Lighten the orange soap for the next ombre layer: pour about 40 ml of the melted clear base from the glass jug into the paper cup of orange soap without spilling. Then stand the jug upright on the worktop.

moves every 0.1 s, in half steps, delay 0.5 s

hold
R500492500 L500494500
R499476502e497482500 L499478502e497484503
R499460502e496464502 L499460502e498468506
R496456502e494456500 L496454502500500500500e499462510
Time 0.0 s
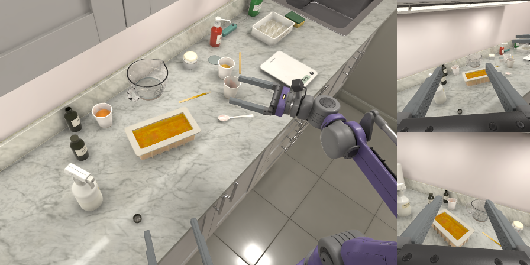C553 R540656406407507536536496593080e622639282 L500645301471507595596503529080e620651251

R496466502500500500500e493460499 L496464502e500468513
R501478498e493466499 L500478500e501476511
R505494497 L504494498
L504504498
hold
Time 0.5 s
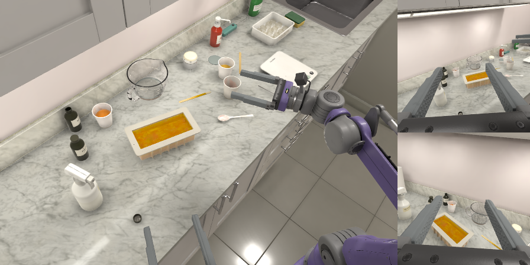C553 R540649406407507536536496593080e621635282 L500638301471507595596503529080e620648252

R503496497500500500500
hold
R495502503500500497496 L493500505
R492504506 L495504509498500499500
R488510511501498496491 L496508515
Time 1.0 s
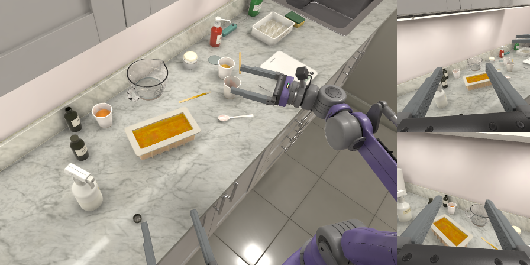C553 R540646406407507536536496593080e620628282 L499635301471507595596503529080e620643254

R477520518499496492500 L490516528497498500500
R464530527499496486495 L480524543496498499500
R451542537498496480500 L472532558493498496500
R441550545498496477496 L469538568493498496500
R436556551499494473500 L467544580493498496500
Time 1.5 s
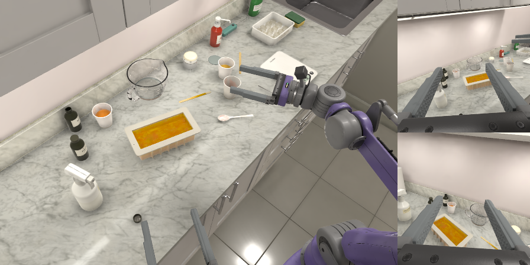C553 R539646406407508536536496593072e620628283 L499635302471507595596503529080e620643253

R432560553499492470496 L465548585491496495500
R428562555499492470500 L461548587490496497500
R430564556499494470495 L461548587490496497500
R430564556499494470500 L461550587490496494500
R431562554498494472495 L464550587490496494500
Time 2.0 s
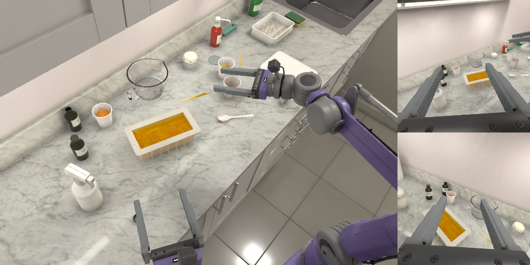C553 R526657416408524532530491595062e619624297 L493643317470513595595503530080e614638236

R432562556498494472500 L464550587490498497500
R432560556499492470496 L462548586490498497500
R432560556499492470500 L462548586490496497500
R434560554498494472500 L464548587491496495500
R438556549499494473500 L464550587491498495500
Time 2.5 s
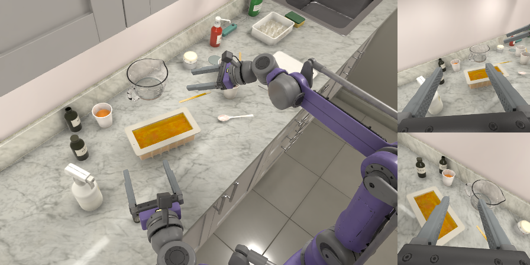C553 R506675431417549525520485597048e609624323 L482657342468523592595501532080e591628227

R444548545499494476500 L460550584490498497500
R455538538500496482500 L460550582490498497500
R466530529499498486500 L460554579491498495500
R476520519499498492500 L457558573491496495500
R485512511500498494500 L452560569490496497500
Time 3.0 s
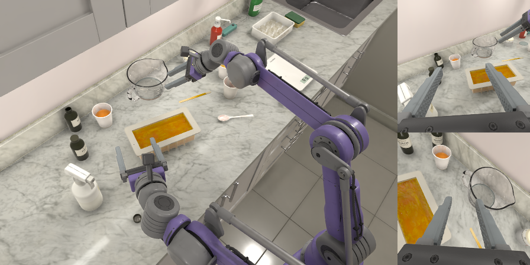C553 R488692447432571518509483598044e591635348 L472671366467532589594500535080e567623240

L450562565490498497500
L450564563491498495500
R500500500 L447566560491496495500
L447566560490496497500
L451562555490498497500
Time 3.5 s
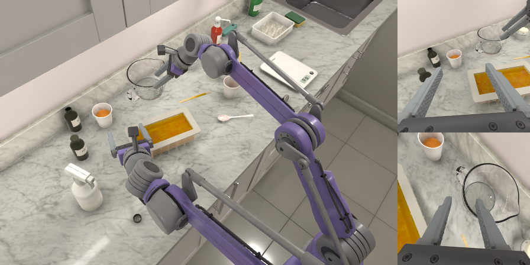C553 R477701455443581515503483599044e578652363 L460686389466541584593500537080e548627260

L456554549493498496500
L463544537494498498500
L473534529496498499500
L480522520497498497500
L490514512
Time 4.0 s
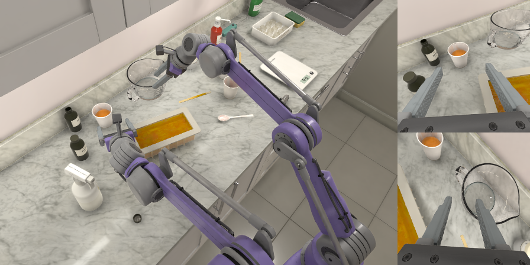C553 R477701455443581515502483599044e577654364 L446705406466550579592500540080e532639280

L495506506
hold
hold
L500500500
L498502506
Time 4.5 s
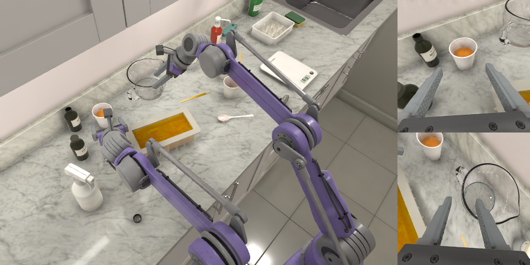C553 R477701455443581515502483599044e577654364 L437715415466555576591500541080e523652290

L495506512
L491512524502498501500
L486516532503498503500
L485518537
L484520541
L484520541
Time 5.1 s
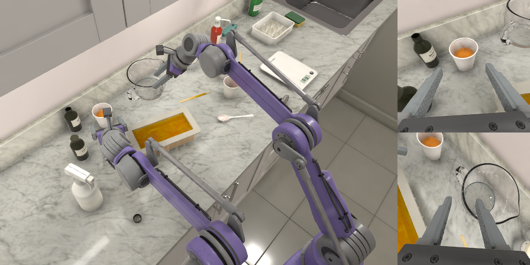C553 R477701455443581515502483599044e577654364 L437715416466555576591500541080e522654292

L483520538
L483518536
L484518531
L488514524
L490510518
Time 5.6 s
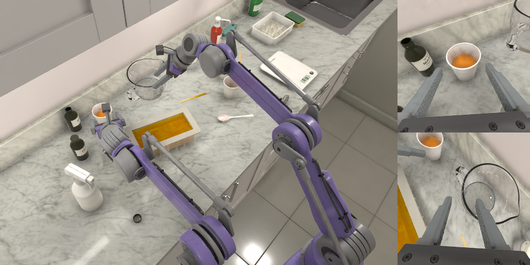C553 R477701455443581515502483599044e577654364 L433720426465553577591500542080e519663298

L495506512
L498504506
hold
L499500502
L499500502502498501497
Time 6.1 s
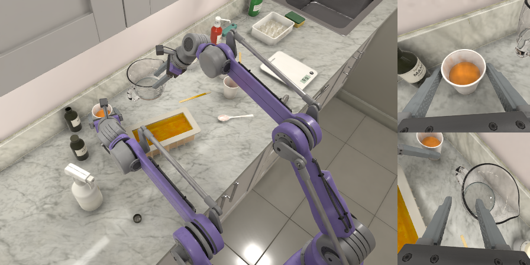C553 R477701455443581515502483599044e577654364 L429725435465554577591500542080e515679305

L500500500
L500500500500500500497
L500500500
L500500500500500500497
hold
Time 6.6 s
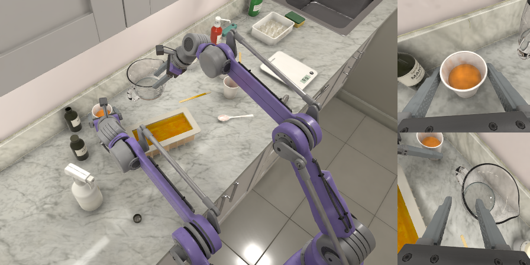C553 R477701455443581515502483599044e577654364 L428726436464553577591500542080e514684306

L500500500500500500497
hold
L500500500500500500497
hold
L500500500500500500497
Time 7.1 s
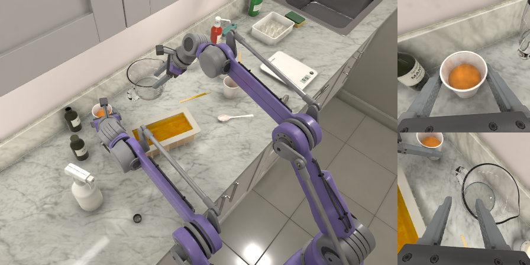C553 R477701455443581515502483599044e577654364 L428726436464553577590500543071e515684306

hold
hold
hold
R497506500 L500498500
R490514502 L502496501500500500497
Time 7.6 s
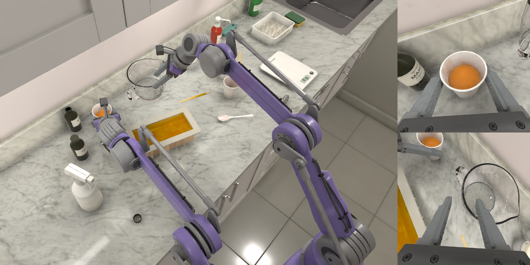C553 R477701455443581515502483599044e577654364 L428726436464553577590500543065e515684306

R482526503501502498500 L504494501500500500496
R475538505 L509490502498500499508
R468548507 L512490505
R465552510 L518492507500502500508
R465552510500502500500 L524494509
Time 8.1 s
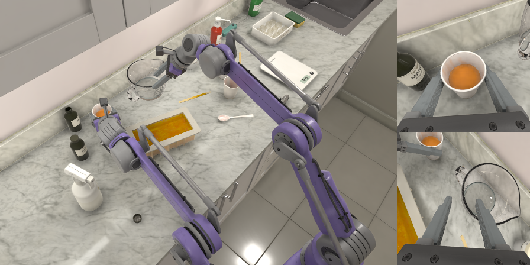C553 R476702455443581515502483599044e576654364 L428725436464553577590500543063e515684306

R469546508 L526496509
R476534506 L525500508500502500500
R483524504 L523502506
R489516504 L519506505
R493508502500500500460 L515508504
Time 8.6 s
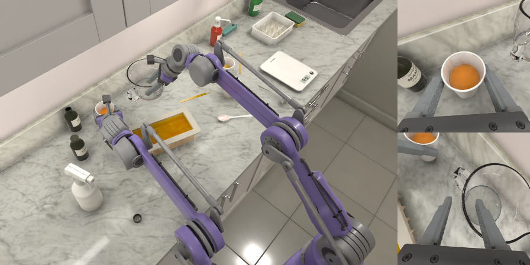C553 R468714457444581516503482598044e571662367 L431723437465553577591500542062e516682306

R497502500500500500460 L507508504
R500500500500500500460 L503508503
R500500500500500500463 L502506501
hold
L501502498
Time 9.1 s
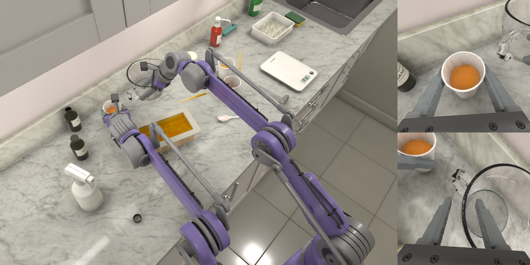C553 R463722459444581517504482598044e567671370 L438724439465553577591500541061e519677307

R502500501
hold
hold
hold
hold
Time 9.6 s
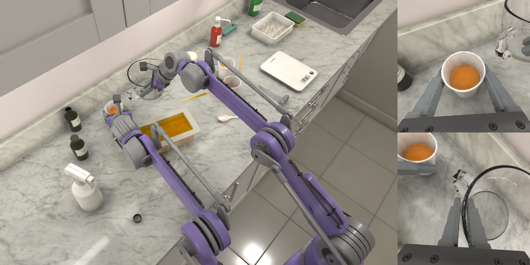C553 R463722459444581516504483598011e567672371 L438725440465553577591500541061e519677307

R500498500 L499502502500500500519
R500494500
R501486498
R504478498 L501498498
R508468496504498501500 L505494491
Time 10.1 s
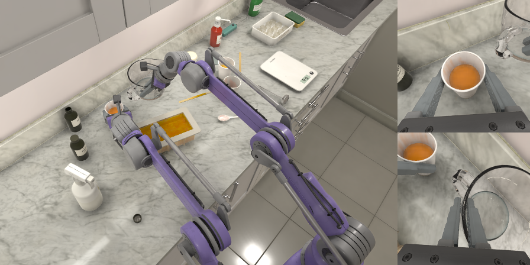C553 R463722459444581516504483598011e567672371 L439726440465553577591500541061e519677307

R511460493 L509490484
R513456490 L513484469
R518448491 L518478457
R517446489 L524472447
R515452489 L529468441
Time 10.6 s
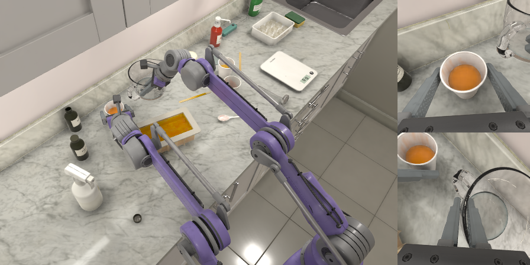C553 R463720458444582515504484599012e567673371 L439726440465553577591500541080e519677307

R513458490 L530466439500500503500
R512464495 L532462438500500506500
R509472495 L534458435502502510500
R505480497 L538456433504502514500
R503488497506500500500 L541452430504500517500
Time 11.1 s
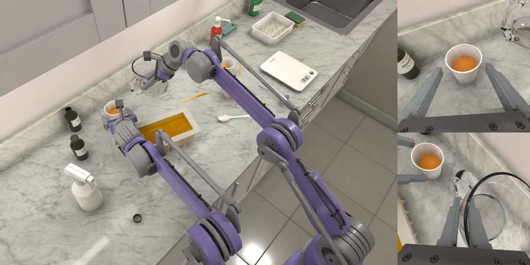C553 R467708456444581515503484599013e570665368 L443720429465553577591500541080e522663300

L544450430506500518500
R501494498507500501500 L541454435506500518500
L535460446504502517500
L524472462504502511500
L514482478502500507500
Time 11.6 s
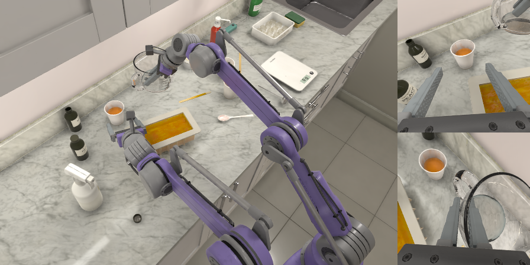C553 R469702455444581515503484599013e571662367 L453709411461548579591507541080e532643285

L506492490
hold
hold
hold
hold
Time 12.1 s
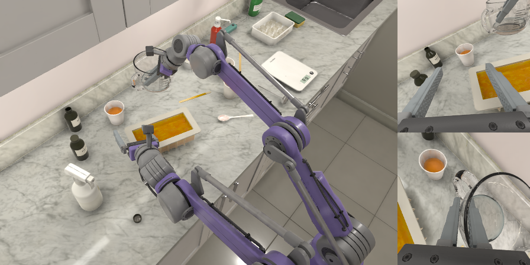C553 R469702454443581516503483598013e572660366 L462699397455538581590518541080e542631271

R503492500
hold
hold
hold
R500490494
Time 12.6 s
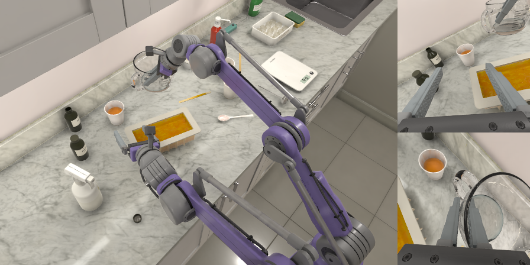C553 R469702454443581516503483598013e572660366 L462698396455538581589519541080e543630269

R496486489503500500500
R488478480500500503500
R483472470498498506500
R478464461495498509500
R472460453494498510500
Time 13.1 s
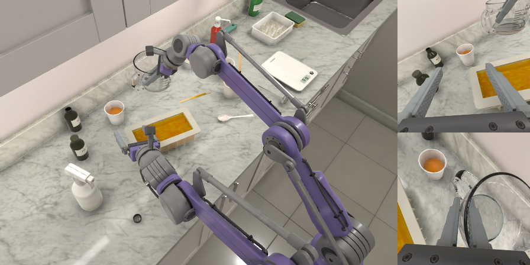C553 R469702454443581516503483598013e572660366 L462698396455538581589519541080e543630269

R467456443492496509500
R463454438491496511500
R459456437490496512500
R456458437488496514500
R455464436488496514500
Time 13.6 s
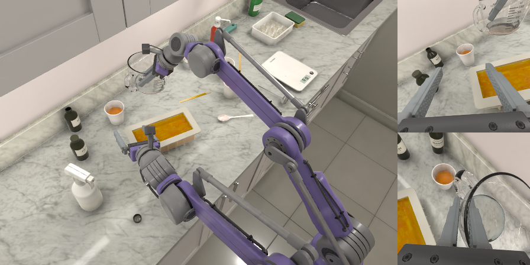C553 R464696447439578511503489599013e571658364 L462698396455538581589519541080e543630269

R453470437488498514500
R452476436487498515500
R451484438487496515500
R448494441488496514500
R447502445488496514500
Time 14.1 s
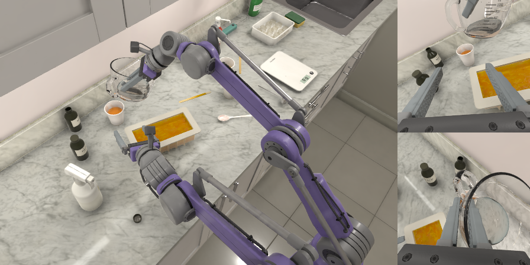C553 R452685429430571498499503600013e570657360 L462698396455538581589519541080e543630269

R450506448490496512500
R455510454491498511500
R463508463494498510500
R472508474495498509500
R481506482498500506500
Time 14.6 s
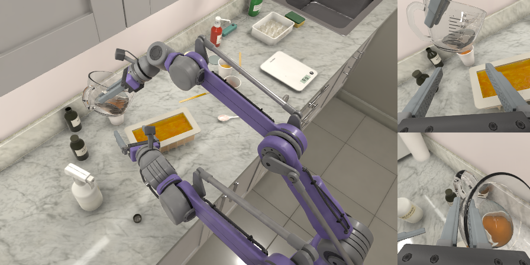C553 R437682412421559485494518598013e567656356 L462698396455538581589519541080e543630269

R491502489499500504500
R498496496
R501494498
hold
hold
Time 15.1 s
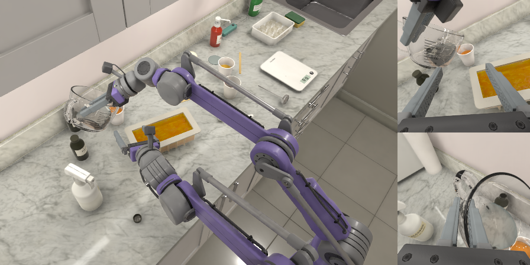C553 R426686401416550477490527596013e562659354 L462698396455538581589519541080e543630269

R503496500
hold
hold
hold
R503494500500500503500
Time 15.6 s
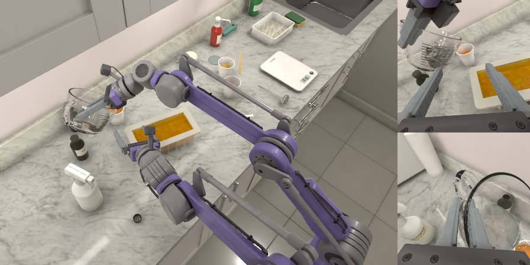C553 R425686401416549477490528596013e562660354 L462698396455538581589519541080e543630269

hold
hold
R503496500504500501500
hold
R501494498
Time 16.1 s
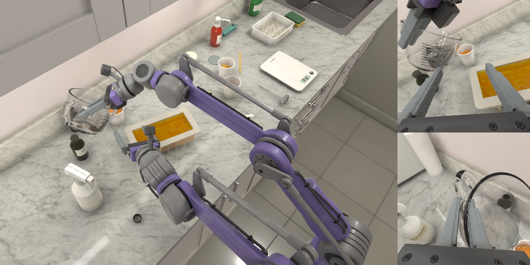C553 R425686401416549477490528596013e562659354 L462698396455538581589519541080e543630269

hold
hold
hold
hold
hold
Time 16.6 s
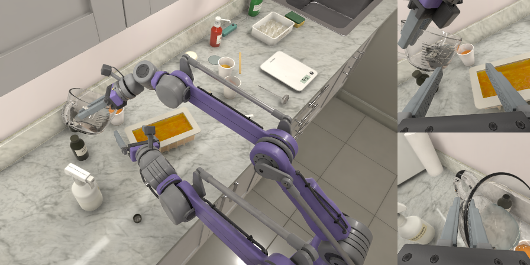C553 R425687401416549477490528595013e562659354 L462698396455538581589519541080e543630269

hold
hold
R503494500500500503500
R504494501499500504500
R505494504498500506500
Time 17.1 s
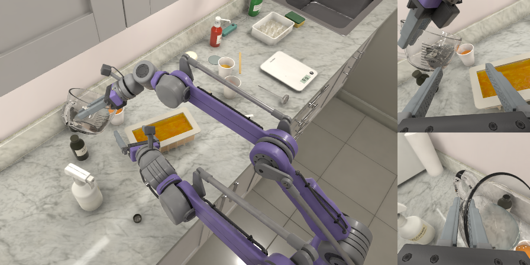C553 R425686400416549477490528595013e562659354 L462698396455538581589519541080e543630269

R505492504495500506500
R506490505494500508500
R506490505492500509500
R507492504492498509500
R507492504492498509500
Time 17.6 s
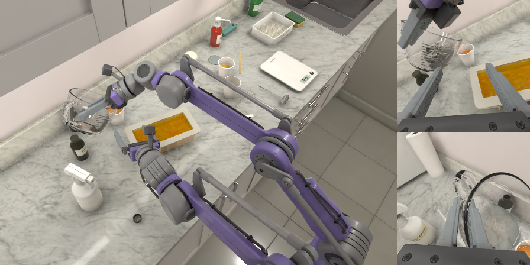C553 R425686401415547476489530595013e562659354 L462698396455538581589519541080e543630269

R506490505494500508500
R506490505495500506500
R505490504496500505500
R505490504496500505500
R505488504495500506500
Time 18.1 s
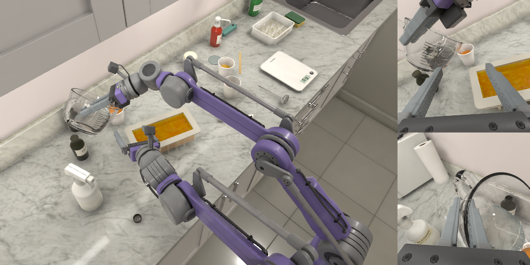C553 R426685402412538471486538592013e563659356 L462698396455538581589519541080e543630269

R505490504495500506500
R505490504496500507500
R505490504498500506500
R505490504496500505500
R505492504496500505500
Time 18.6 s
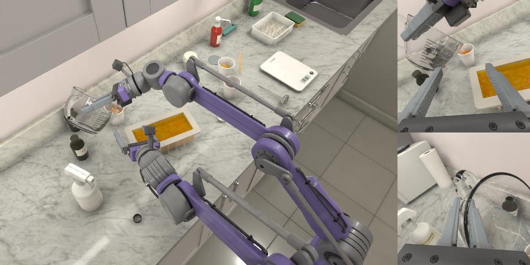C553 R427684403411533468484543589013e564660357 L462698396455538581589519541080e543630269

R503494503
R503494500500502503500
R501494498
R501494498500500503500
hold
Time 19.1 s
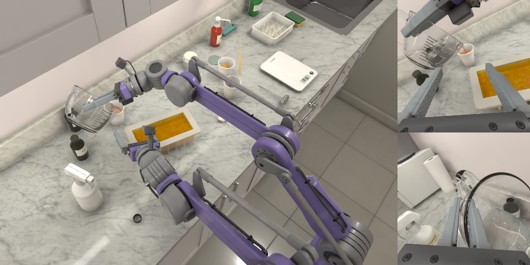C553 R428682405410528466482547586013e564661358 L462698396455538581589519541080e543630269

hold
hold
hold
hold
hold
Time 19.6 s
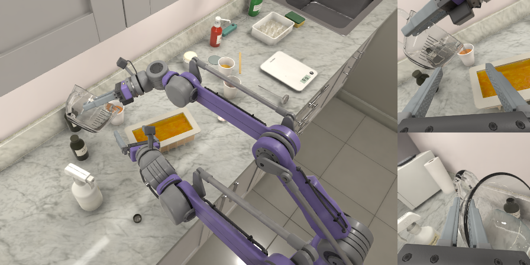C553 R428682405410526467482549586013e564660358 L462698396455538581589519541080e543630269

hold
hold
hold
R500498497504500501500
R500500494508500499500
